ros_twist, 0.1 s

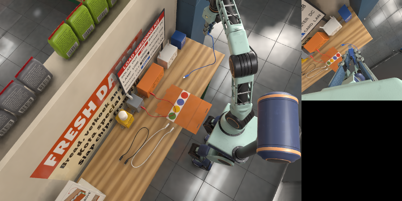R 386 -326 405, 7 -2 -100, -41 -91 -1, 15. Base. Camera 166 489 1451, 24 -27 -93, -85 -52 -7

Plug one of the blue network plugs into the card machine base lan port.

twist: {linear: {x: -0.033, y: -0.059, z: -0.197}, angular: {x: 0.07, y: 0.13, z: 0.19}}
gripper: {position: 0.008}
cmd_vel: {linear: {x: 0.000, y: 0.000}, angular: {z: 0.00}}
